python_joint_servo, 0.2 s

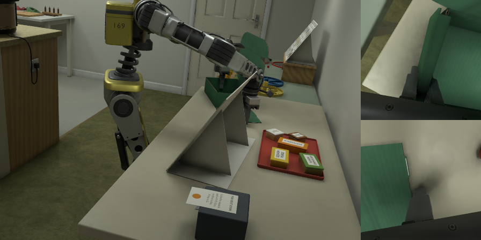R joints 72 42 -98 84 78 -69 41, 473 -232 12, 0 0 -100, 8 -100 0, 0. L joints 54 38 -65 84 62 -87 39, 485 220 39, 1 0 -100, -2 -100 0, 12. Torso joints 451. Base. Camera -93 -1608 542, 19 92 -36, 98 -16 10
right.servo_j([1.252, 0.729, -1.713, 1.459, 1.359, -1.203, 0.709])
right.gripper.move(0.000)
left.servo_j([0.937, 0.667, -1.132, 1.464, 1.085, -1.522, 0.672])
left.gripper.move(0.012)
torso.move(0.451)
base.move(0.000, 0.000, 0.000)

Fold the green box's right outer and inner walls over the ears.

right.servo_j([1.252, 0.702, -1.710, 1.454, 1.356, -1.209, 0.727])
left.servo_j([0.931, 0.664, -1.135, 1.449, 1.086, -1.515, 0.666])
left.gripper.move(0.003)
